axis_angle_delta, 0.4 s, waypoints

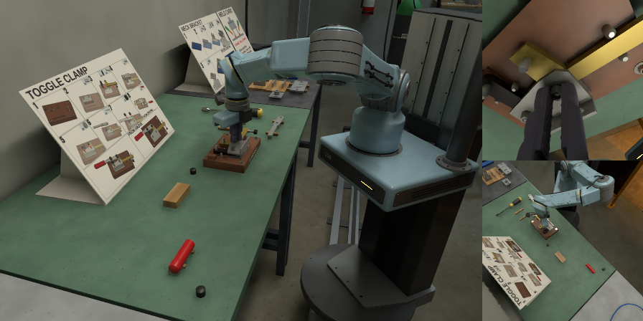R 460 -118 907, 0 0 -100, -91 -42 1, 10. Base. Camera 823 767 1363, -34 -80 -49, -92 39 1

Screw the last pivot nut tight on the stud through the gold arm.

position: -0.1 -0.1 -0.1; rotation: 0.01 0.00 1.00 1.5; gripper: 2.4
base: 0.0 0.0 0.0
